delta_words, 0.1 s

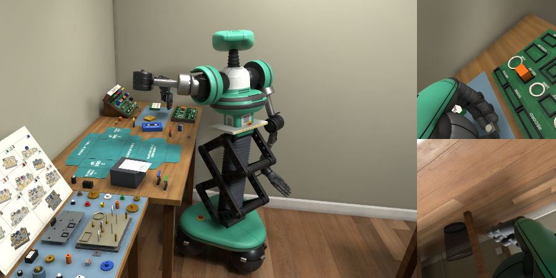R 548 1095 1745, 40 1 -91, 60 75 27, 96, tips 15 -12 123, 21 106 124, 4 106 125, -13 107 122, -28 104 102. L -205 684 1999, 0 100 0, -6 0 -100, 9, tips 15 -32 124, 24 -56 125, 6 -56 125, -10 -42 57, -22 -42 51. Base. Camera 1546, 3 41 91, 100 -7 0

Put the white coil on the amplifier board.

Rt500500500i500500500m500500500r500500500l500500500 L right 15 up 15 away 4 cw 1 close 9t501489496i498505498m500506497r500498499l500500499 B500500500
